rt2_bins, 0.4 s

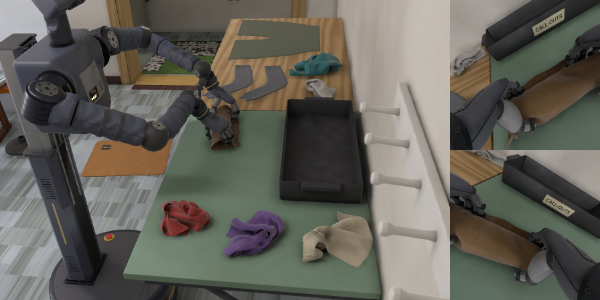R 472 219 20, -10 20 -97, 99 1 -10, 54, tips 15 13 124, 21 81 125, 4 82 124, -12 83 121, -28 84 109. L 472 366 20, -9 -20 -97, -99 -2 10, 55, tips 15 -12 125, 21 -85 126, 5 -79 124, -12 -84 121, -28 -85 109. Base. Camera 801 -1345 1019, -16 82 -55, 99 15 -6

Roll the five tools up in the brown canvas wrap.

0 130 128 128 128 128 128 61 128 123 128 128 133 128 128 135 128 128 135 127 128 132 128 130 128 128 127 129 128 55 128 132 128 128 124 128 128 119 127 128 121 128 128 124 127 128 128 128
